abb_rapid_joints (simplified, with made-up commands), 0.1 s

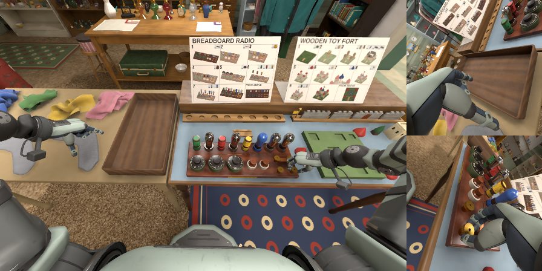R joints 130 34 -35 104 -48 -24 -90, 395 -364 812, 0 1 -100, 48 88 1, 17, tips 14 24 104, 20 54 106, 5 52 105, -8 36 47. L joints 150 10 -58 117 -62 -18 -54, 402 387 975, 0 0 -100, -86 50 0, 61, tips 12 11 103, 13 -89 104, 5 -36 62, -9 -34 55. Torso joints 671. Base. Camera 125 8 1397, 59 1 -80, 2 -100 0
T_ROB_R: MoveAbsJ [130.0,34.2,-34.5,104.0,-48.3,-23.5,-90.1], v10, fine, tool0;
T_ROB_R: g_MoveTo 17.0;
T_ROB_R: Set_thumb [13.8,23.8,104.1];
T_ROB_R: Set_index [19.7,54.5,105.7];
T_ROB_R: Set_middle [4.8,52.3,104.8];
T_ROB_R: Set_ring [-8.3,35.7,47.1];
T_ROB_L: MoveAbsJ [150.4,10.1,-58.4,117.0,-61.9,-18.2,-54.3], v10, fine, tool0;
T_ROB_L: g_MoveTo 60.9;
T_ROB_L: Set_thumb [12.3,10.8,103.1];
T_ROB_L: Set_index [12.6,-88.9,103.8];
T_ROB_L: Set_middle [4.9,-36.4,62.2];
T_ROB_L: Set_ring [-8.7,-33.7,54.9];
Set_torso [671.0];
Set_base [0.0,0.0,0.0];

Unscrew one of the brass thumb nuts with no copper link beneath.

T_ROB_R: MoveAbsJ [123.0,31.7,-31.2,91.8,-53.9,-41.2,-100.9], v500, fine, tool0;
T_ROB_R: g_MoveTo 2.5;
T_ROB_R: Set_thumb [14.1,41.1,98.3];
T_ROB_R: Set_index [18.1,43.0,101.9];
T_ROB_R: Set_middle [4.8,45.6,101.9];
T_ROB_R: Set_ring [-8.2,34.9,47.7];
T_ROB_L: MoveAbsJ [150.4,10.2,-58.4,117.0,-61.9,-18.1,-54.3], v10, fine, tool0;
T_ROB_L: g_MoveTo 61.3;
T_ROB_L: Set_thumb [12.4,10.8,103.2];
T_ROB_L: Set_index [12.6,-89.8,103.7];
T_ROB_L: Set_middle [4.9,-36.4,62.3];
T_ROB_L: Set_ring [-8.7,-33.7,54.6];
